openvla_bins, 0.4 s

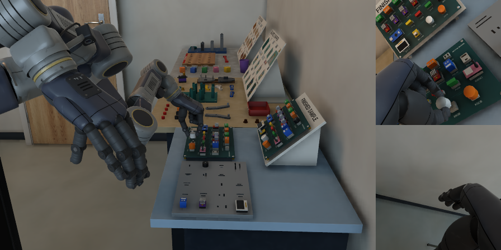R -117 57 547, 2 93 38, 90 15 -42, 96, tips 15 -12 123, 21 106 124, 4 106 125, -13 107 122, -28 104 102. L 17 25 1260, 7 92 38, -99 3 10, 7, tips 15 -31 125, 15 -60 126, 7 -45 62, -10 -43 56, -22 -42 51. Base. Camera 1355, -3 -93 -38

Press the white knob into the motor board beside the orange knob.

128 128 128 128 128 128 255 128 128 128 128 128 128 128 128 128 128 128 128 128 128 128 128 133 128 134 126 128 0 128 128 128 128 128 128 128 128 128 128 128 128 128 128 128 128 128 128
